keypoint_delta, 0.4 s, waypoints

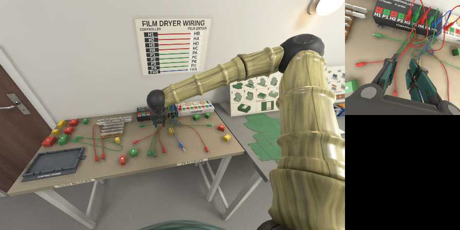R -73 483 555, -5 89 45, 99 0 11, 29. Base. Head -17 38. Camera 609, 0 61 79, 100 0 0

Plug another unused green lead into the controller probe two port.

R464539475512526383511527390 B500500500
